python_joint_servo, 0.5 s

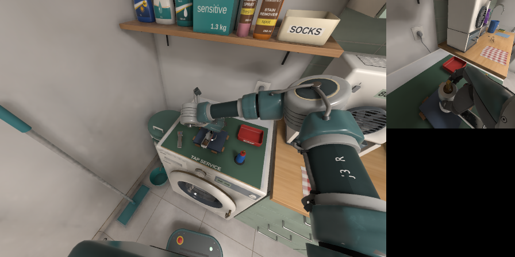R joints 99 7 -117 92 -117 97 1, 594 5 135, 53 7 -84, 13 -99 0, 46, tips 15 16 124, 25 77 125, 6 77 125, -10 40 61, -21 39 56. Torso joints 742. Base. Head 12 48. Camera 131 14 601, 65 13 -75, 20 -98 0
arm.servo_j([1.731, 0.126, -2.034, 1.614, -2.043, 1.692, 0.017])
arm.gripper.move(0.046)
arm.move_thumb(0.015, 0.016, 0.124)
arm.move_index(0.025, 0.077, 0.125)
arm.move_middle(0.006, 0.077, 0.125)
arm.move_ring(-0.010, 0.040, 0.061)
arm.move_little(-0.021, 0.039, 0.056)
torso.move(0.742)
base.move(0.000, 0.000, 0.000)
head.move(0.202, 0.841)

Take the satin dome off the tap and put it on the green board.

arm.servo_j([1.754, 0.135, -2.019, 1.628, -2.026, 1.705, 0.006])
arm.gripper.move(0.031)
arm.move_thumb(0.020, 0.057, 0.110)
arm.move_index(0.022, 0.055, 0.120)
arm.move_middle(0.005, 0.054, 0.118)
arm.move_ring(-0.010, 0.041, 0.057)
arm.move_little(-0.021, 0.040, 0.052)
